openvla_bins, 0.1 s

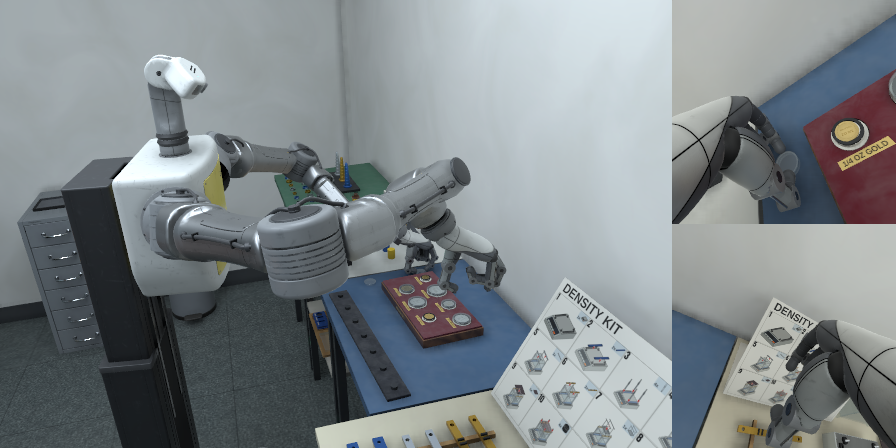R 256 125 1061, 7 91 40, 100 -4 -6, 30, tips 14 19 122, 16 83 123, 7 47 80, -11 43 71. L 259 144 1712, 10 91 41, -94 22 -25, 13, tips 16 -30 122, 18 -72 124, 7 -48 68, -11 -46 60. Base. Camera 851, -6 -91 -40

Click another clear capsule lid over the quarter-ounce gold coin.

128 128 128 128 128 128 75 128 128 128 128 128 128 128 128 128 128 128 128 128 126 127 128 128 128 0 128 128 128 128 128 128 128 128 128 128 128 128 128 128 128
